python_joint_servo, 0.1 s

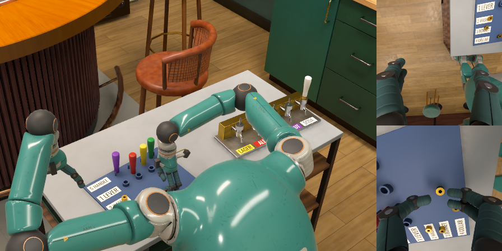R joints 109 37 -81 110 -92 83 96, 393 15 48, 0 -1 -100, -100 -1 0, 27, tips 0 -23 129, 12 21 131, -12 22 131. L joints 133 124 -75 123 -58 116 -56, 276 421 307, -1 -1 -100, 0 -100 1, 126, tips 0 75 145, 12 -74 147, -12 -74 147. Torso joints 414. Base. Camera -745 634 1335, 67 -41 -62, -50 -87 4
right.servo_j([1.897, 0.639, -1.410, 1.918, -1.605, 1.453, 1.676])
right.gripper.move(0.027)
right.move_thumb(0.000, -0.023, 0.129)
right.move_index(0.012, 0.021, 0.131)
right.move_middle(-0.012, 0.022, 0.131)
left.servo_j([2.329, 2.169, -1.304, 2.139, -1.011, 2.019, -0.976])
left.gripper.move(0.126)
left.move_thumb(0.000, 0.075, 0.145)
left.move_index(0.012, -0.074, 0.147)
left.move_middle(-0.012, -0.074, 0.147)
torso.move(0.414)
base.move(0.000, 0.000, 0.000)

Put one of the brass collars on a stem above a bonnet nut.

right.servo_j([1.895, 0.624, -1.411, 1.911, -1.611, 1.449, 1.683])
right.gripper.move(0.028)
right.move_index(0.012, 0.021, 0.130)
right.move_middle(-0.012, 0.022, 0.130)
